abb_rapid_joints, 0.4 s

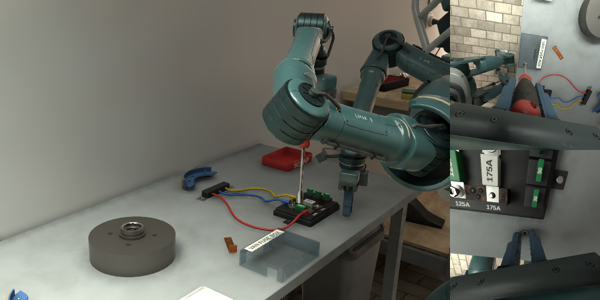R joints 111 14 -130 123 -90 50 83, 313 -58 19, 0 1 -100, 31 -95 -1, 16. L joints 129 64 -90 126 -54 107 151, 291 244 311, 0 0 -100, 99 -12 0, 34. Torso joints 347. Base. Camera -286 1294 652, 57 -76 -31, -80 -60 2
T_ROB_R: MoveAbsJ [110.7,14.3,-130.1,122.7,-90.0,50.1,82.8], vmax, fine, tool0;
T_ROB_R: g_MoveTo 16.0;
T_ROB_L: MoveAbsJ [128.8,64.1,-89.6,126.3,-54.4,107.5,150.7], vmax, fine, tool0;
T_ROB_L: g_MoveTo 33.6;
Set_torso [347.3];
Set_base [0.0,0.0,0.0];

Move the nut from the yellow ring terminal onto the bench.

T_ROB_R: MoveAbsJ [114.5,17.0,-125.4,121.3,-80.5,54.5,78.6], vmax, fine, tool0;
T_ROB_L: MoveAbsJ [128.8,64.0,-89.6,126.2,-54.4,107.5,150.7], vmax, fine, tool0;
T_ROB_L: g_MoveTo 0.0;
Set_base [0.0,0.3,0.0];
